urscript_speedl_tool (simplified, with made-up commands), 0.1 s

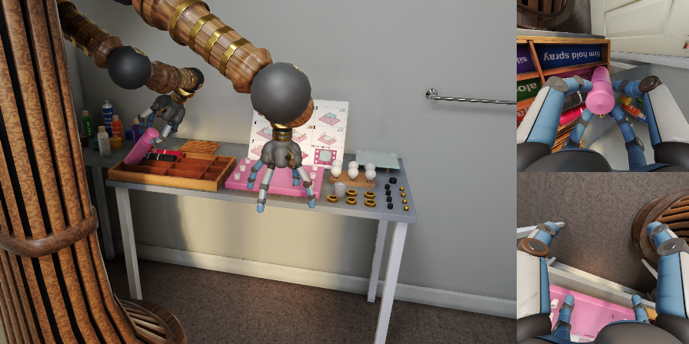R 75 558 1108, 0 100 0, -84 0 55, 195, tips 0 -110 179, 109 0 179, 0 109 179, -109 0 179. L -406 488 1477, -63 77 14, -68 -45 -57, 56, tips 0 38 179, 39 0 179, 0 -38 178, -36 0 179. Base. Camera 653, 1 40 92, 100 -2 0

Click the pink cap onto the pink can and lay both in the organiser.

right: speedl(in_tool([0.000, 0.000, 0.000, 0.00, 0.00, 0.00]), a=5)
right: rq_move(0)
right: set_thumb([0.000, 0.000, 0.000])
right: set_index([0.000, 0.000, 0.000])
right: set_middle([0.000, 0.000, 0.000])
right: set_ring([0.000, 0.000, 0.000])
left: speedl(in_tool([0.006, -0.005, -0.002, 0.00, 0.00, 0.00]), a=5)
left: rq_move(181)
left: set_thumb([0.000, 0.000, 0.000])
left: set_index([0.000, 0.000, 0.000])
left: set_middle([0.000, 0.000, 0.000])
left: set_ring([0.000, 0.000, 0.000])
set_base([0.000, 0.000, 0.00])
